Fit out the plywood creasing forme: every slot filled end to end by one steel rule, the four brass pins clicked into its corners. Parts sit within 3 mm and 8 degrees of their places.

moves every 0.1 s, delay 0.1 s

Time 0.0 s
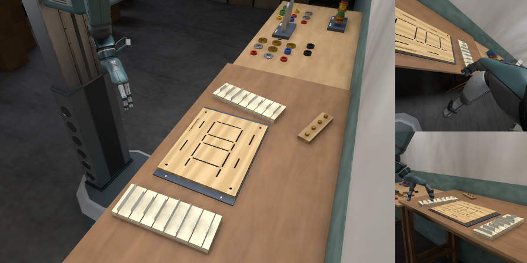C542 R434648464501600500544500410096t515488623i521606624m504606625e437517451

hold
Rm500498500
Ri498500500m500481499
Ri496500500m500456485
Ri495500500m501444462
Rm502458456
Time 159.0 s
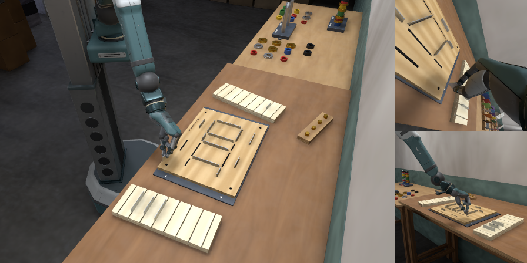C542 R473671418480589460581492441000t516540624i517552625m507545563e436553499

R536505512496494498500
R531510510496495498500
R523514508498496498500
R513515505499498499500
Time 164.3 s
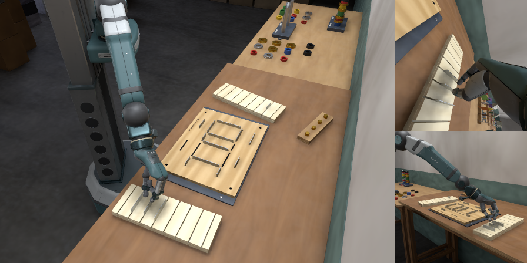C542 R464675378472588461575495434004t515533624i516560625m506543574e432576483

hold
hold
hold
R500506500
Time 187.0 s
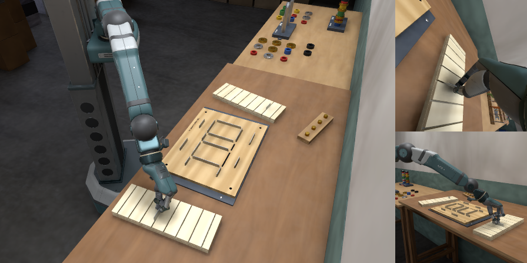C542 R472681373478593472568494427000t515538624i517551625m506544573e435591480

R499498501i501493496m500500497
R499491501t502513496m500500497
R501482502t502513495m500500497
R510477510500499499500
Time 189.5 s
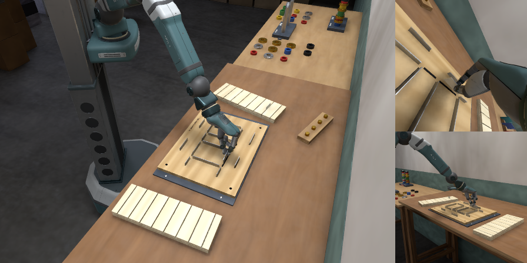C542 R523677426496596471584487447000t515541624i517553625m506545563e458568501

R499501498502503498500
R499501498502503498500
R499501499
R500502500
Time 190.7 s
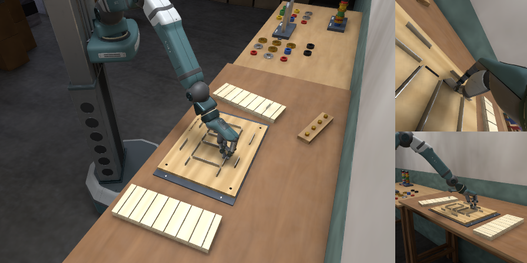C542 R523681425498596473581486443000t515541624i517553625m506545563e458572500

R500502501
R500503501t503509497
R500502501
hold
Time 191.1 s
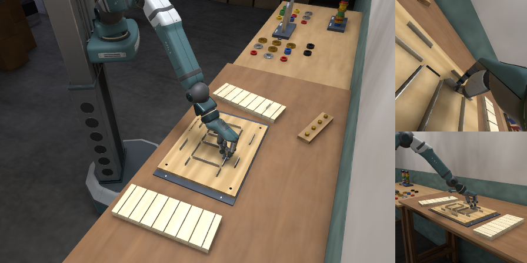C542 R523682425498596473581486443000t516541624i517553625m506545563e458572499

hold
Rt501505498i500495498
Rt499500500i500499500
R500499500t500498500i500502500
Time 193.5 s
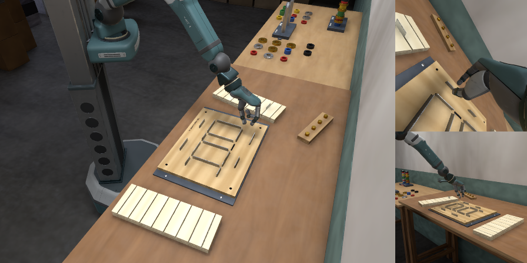C542 R547671460501598478592491462004t515533625i516561625m507544574e466561516

R532500547502492501500
R532500547502492501500
R531501546502492501500
R530501545501492501500
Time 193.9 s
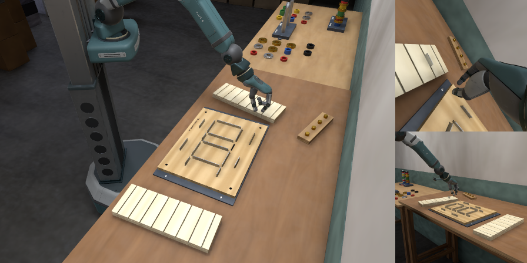C542 R560671480502598481596493473004t515533625i516561625m507544574e471562524

R527504541501493501500
R524507536501494501500
R517510526501496500500
R510513515501498500500
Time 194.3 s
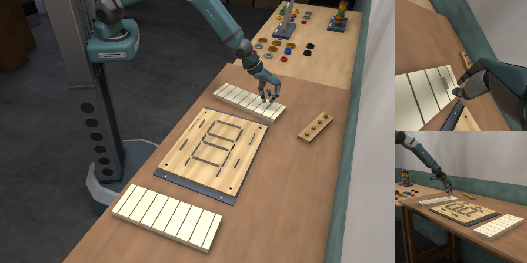C542 R570672495502598482598495482004t515533625i516561625m507544574e477565531

R505509507
hold
hold
hold
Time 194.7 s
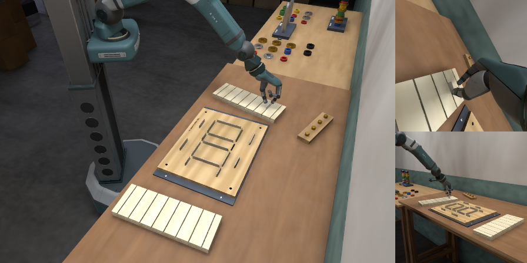C542 R572676499502599483599495484004t515533625i516561625m507544574e479568532

R500505500
R500510501
R500512501
R500510500
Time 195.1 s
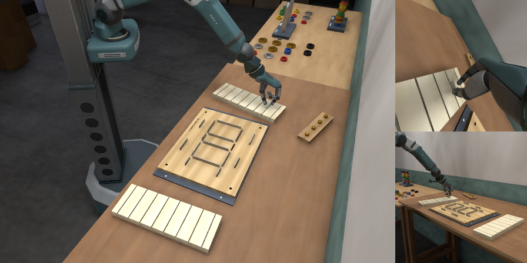C542 R572679499502599483599495484004t515533625i516561625m507544574e480569532

hold
hold
Rt500506500i501495500
hold
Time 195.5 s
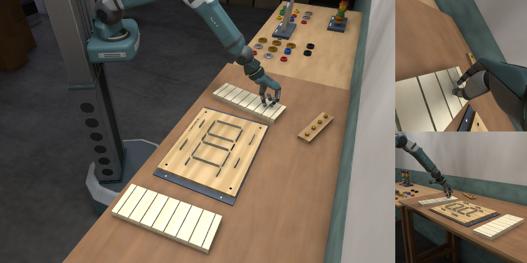C542 R572681499502599483599495484004t515533625i516560625m507544574e480571532

Rt500506500i501495500
Rt500506500i500495500
Rt500504499
Rt500506498i500495498
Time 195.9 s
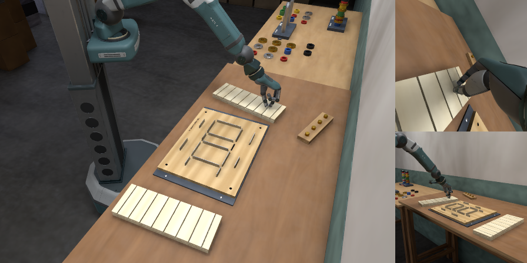C542 R572681499502599483599495484000t515539625i516556626m507544574e480571532

R500501500t501509496i502491496m500500497
Rt501513495i502488495
Rm500500497
Rm500500497
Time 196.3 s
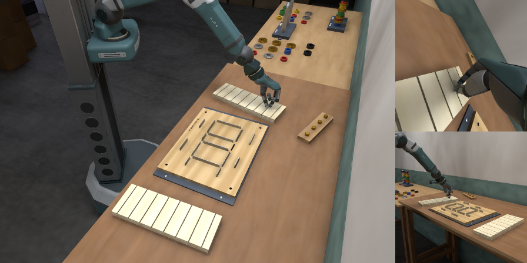C542 R572681499502599483599495484000t516541624i516555625m507544571e480571532

Rt500511496m500500497
Rm500500497
hold
R500498501m500500497
R500491500
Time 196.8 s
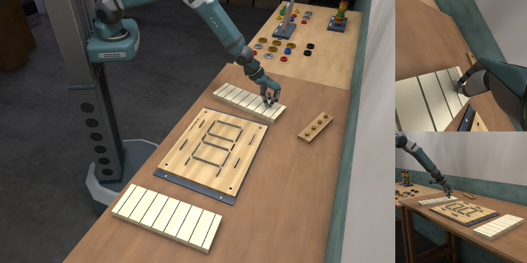C542 R572681499502599483599495484000t516541624i516554625m507544568e480571532

R499482498
R491477489500502499500t499511496m500500497
R483478478499504499500
R476486467499506498500
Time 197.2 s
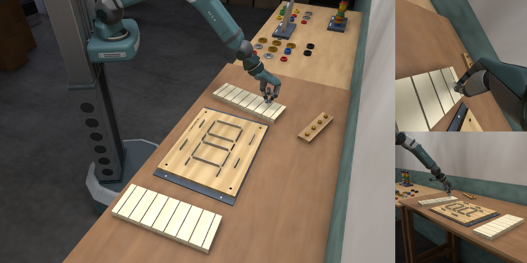C542 R571675497502599483598495483000t515542624i516554625m507544565e478567531

R471494460499508498500t502510497m500501499
R468499457499509498500
R468500456499509498500
R468500456499509498500
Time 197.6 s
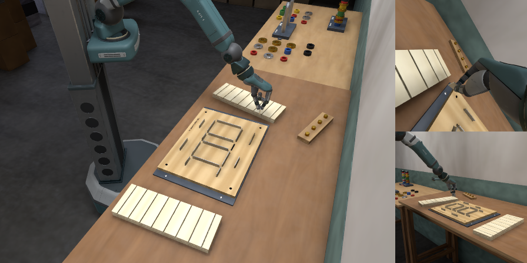C542 R559671481504598481596491472000t514542624i516554625m507545563e472561525

R468500456499509499500
R468500456499509499500
R468500456498509498500
R468501457498509498500
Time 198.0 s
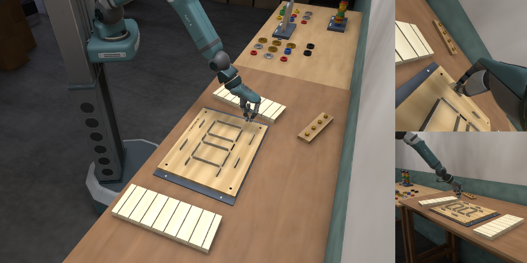C542 R546671463503598480591488460000t514542624i516554625m507545563e466560518

R469503458498508498500
R473508464498507499500
R479512471499506499500
R487515482
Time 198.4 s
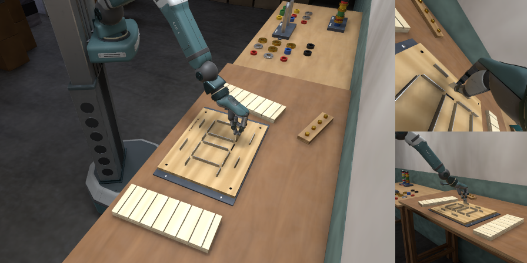C542 R533673445503597477584485449000t514542624i516554625m507545563e461561510

R493514492
R497510498500500500500
hold
hold
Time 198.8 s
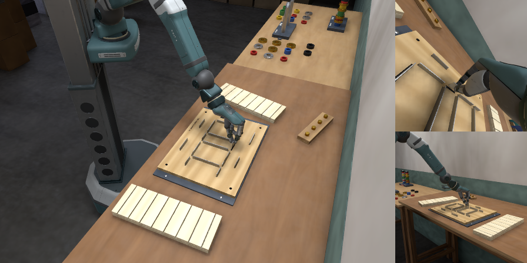C542 R530678441503597476583484447000t514542624i516554625m507545563e461565507

Rt503510496
hold
R500502500499500500500
R500504501
R500505501499500500500
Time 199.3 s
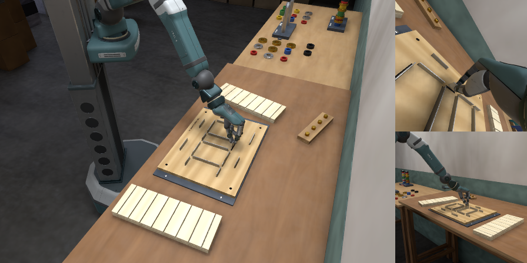C542 R530678441503597476583484447000t515542624i516554625m507545563e461565507

R500504500
R500505500
R500505500
hold
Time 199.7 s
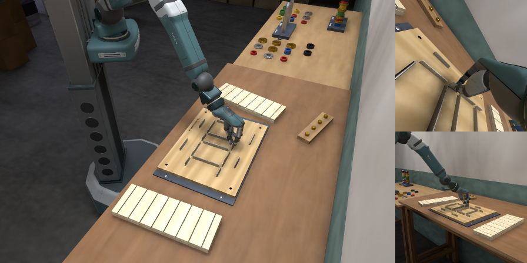C542 R530681441503597475583484447000t515542624i516554625m507545563e462566506

R500501500
hold
R500500500500500500500
hold
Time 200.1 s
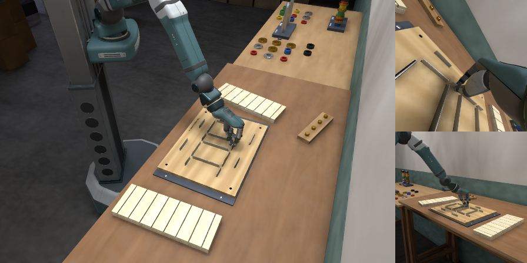C542 R530681441503597475583484447000t515542624i516554625m507545563e462567506

R500502500
R500504500
R500504500
hold
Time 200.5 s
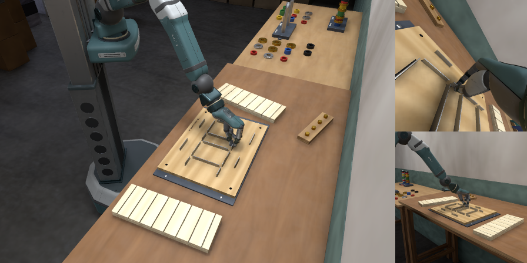C542 R530682441503597475583484447000t515542624i516554625m507545563e462568506

hold
R500500500t502505499i501494498
R500499500t500499500i500499500
Rt500498500i500502500
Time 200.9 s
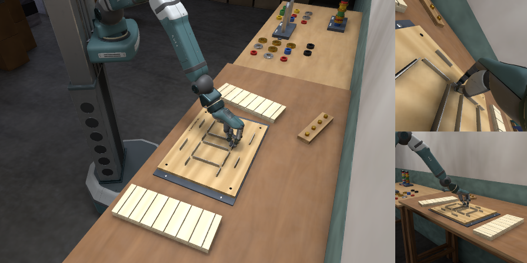C542 R530683441503597475583484447000t515542624i516554625m507545563e462568506

Rt500496500i499504500
Rt500494500i499506500m500500502
Rt500493500i499506500m500500504
Rt501493500i500503500m500499504
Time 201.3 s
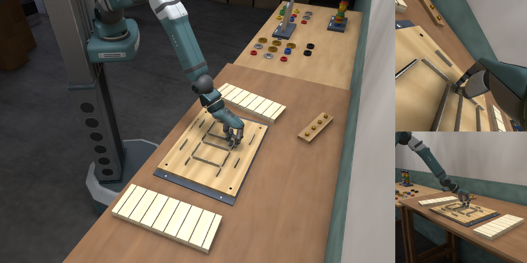C542 R530682441503597475583484447000t514537624i516558625m507545564e462568506

R500499501t501494500i500501500m499499507
R500495501m499500504
R500489500m500501504
R500482500t500501500m500500502
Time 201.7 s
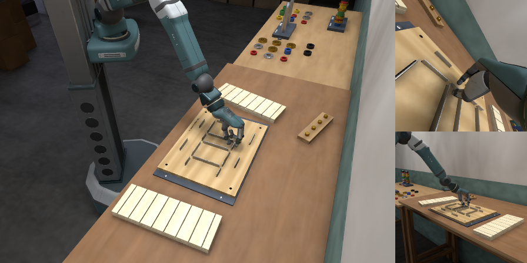C542 R530682441503597475583484447006t515531624i516561625m506544570e462567506

R500478500t500502500m500500502
R500480500m500500502
R500483500m500500502
R500490500
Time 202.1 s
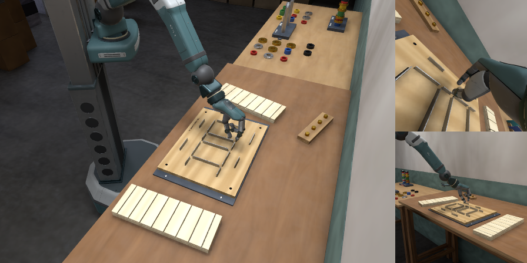C542 R530673441504597475583483447005t515532624i516560625m506544573e460562508

hold
hold
hold
R500500501 B503500501
B514500505
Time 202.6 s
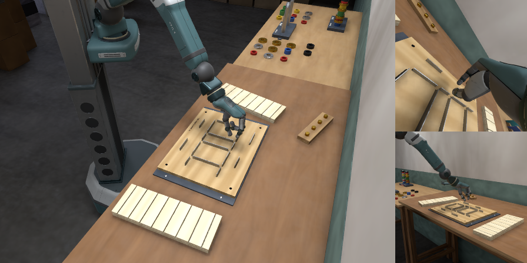C542 R530671441503597475583484447005t515532624i516560625m506544574e459560509

B528500512
R503502500 B542501519
B552501524
R501500500 B558501525
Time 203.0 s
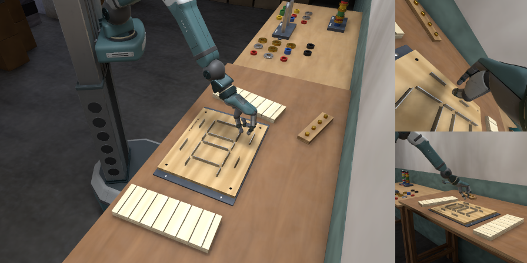C542 R544671447504597475585483450005t515532624i516560625m506544574e471560512

B560501526
B559502527
B554501524
B544501518
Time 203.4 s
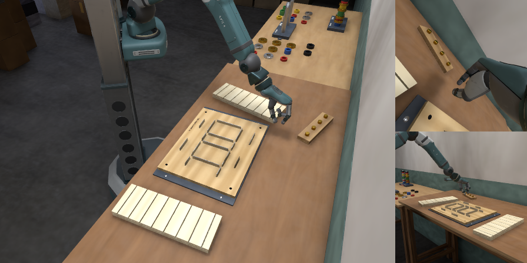C542 R574671460506597476588484456005t515532624i516560625m506544574e500560521

R498499499 B532501513
B517500509
hold
hold
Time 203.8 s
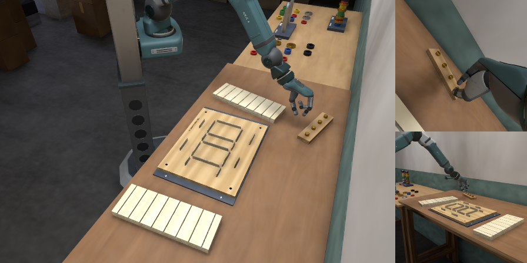C542 R597671472507597476591484461005t515532624i516560625m506544574e515560528

hold
hold
hold
hold
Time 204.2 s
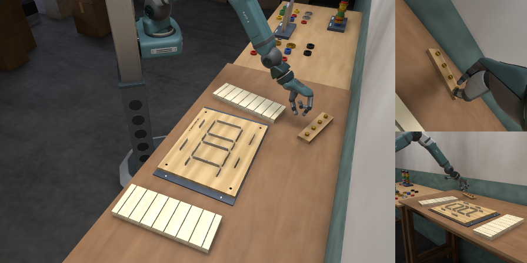C542 R596671472507597476590484461005t515532624i516560625m506544574e515560528

hold
hold
R502500495502502500500t500494501i500507500
R504500490505505501500
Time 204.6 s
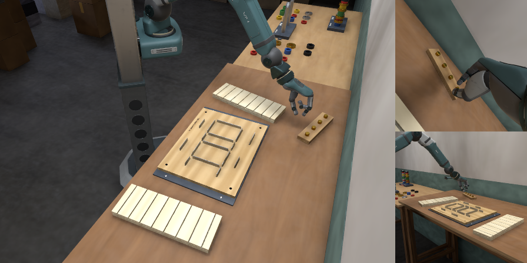C542 R596671472507597476590484461005t515532624i516560625m506544574e515560528

R506500484508507501500
R508500480509509501500i499502500
R509502477510510502500
R510504476510510502500
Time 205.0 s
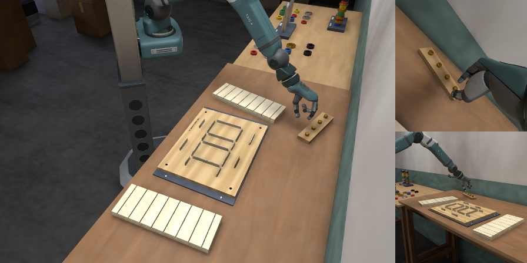C542 R599671466504599486586489451014t515527625i516567625m506544574e516564525

R508508479509509502500
R505512483507508501500
R503515490504505500500
R501515497
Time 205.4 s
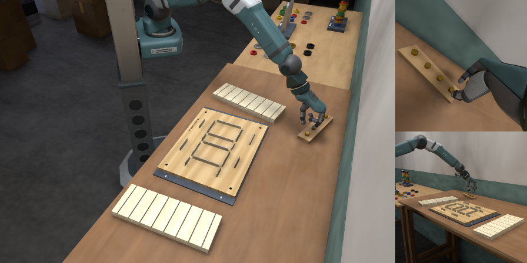C542 R602674458500600499579500439014t515527625i515567625m506544574e519575520

R500509500
hold
hold
R500504499
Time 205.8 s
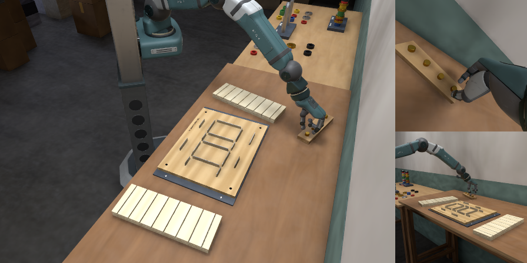C542 R602679457500600500578500437014t515527625i515567625m506544574e520578519

R500508499
R500510499
R500508500
R500505500
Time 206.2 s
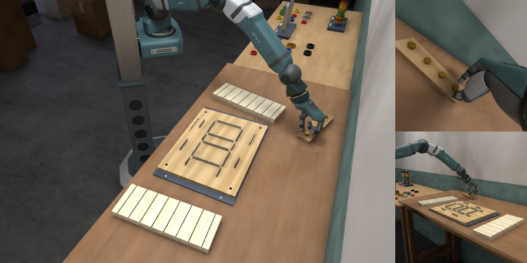C542 R602681457500600500578500437014t515527625i515567625m506544574e520580518

hold
hold
Rt500507499i500495500
hold
Rt500506500i501495500
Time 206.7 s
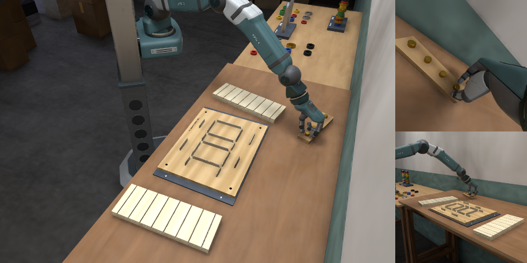C542 R602683457500600500578500437013t515528625i515566625m506544574e520581518

Rt500504500i501495500
Rt500498500i501495500
Ri500497500
Rt500507498i500494498m500499499
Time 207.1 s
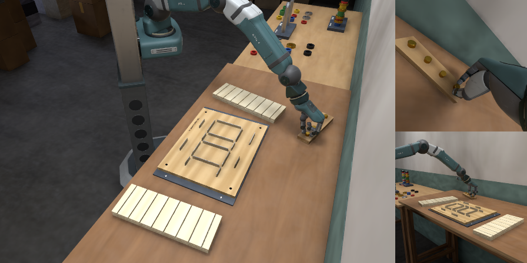C542 R602683457500600500578500437005t515533625i516561626m506544574e520581518

Rt501517496i501489496m500500497
Rt502522493i503485494
Rt502519494i503484494m500500497
Rt502519493i503482493m500500497
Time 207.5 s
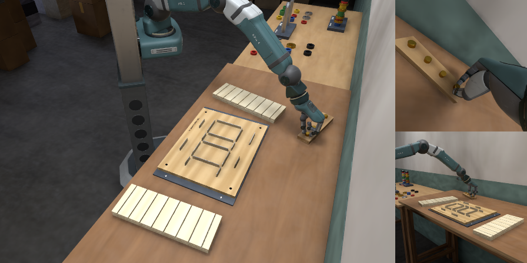C542 R602683457500600500578500437003t515534624i516559625m506544572e520581518

Rt502518494m500500497
Rm500500497
R500498500
R500490500m500500497
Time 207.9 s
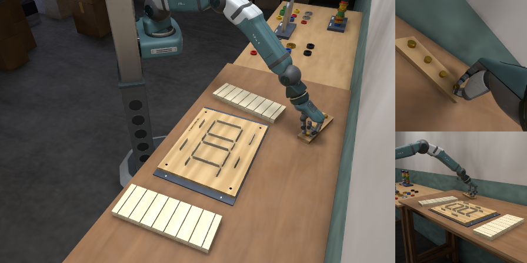C542 R602683457500600500578500437002t515534624i516559625m506544568e520581518

R498481499
R489474492500502500500
R478474483500505500500m500500497
R466482473500507500500
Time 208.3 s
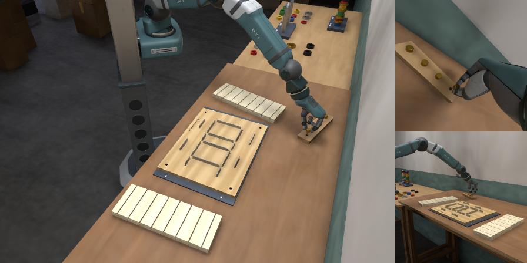C542 R601676455500600500577500436002t515534624i516559625m507544566e518576518

R459492467500508500500
R456498465500509501500
R456499464500509500500
R455500464500509500500
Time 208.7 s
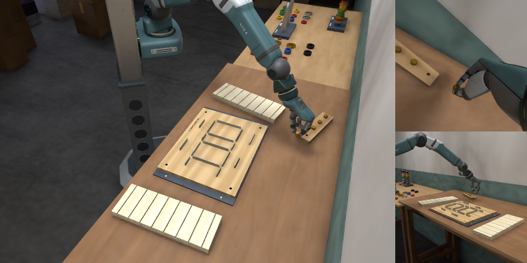C542 R587671444500600500571499429002t515534624i516559625m507544563e510570514

R455500464500509501500
R455500464500509501500
R454500464500509500500
R454500464500509500500
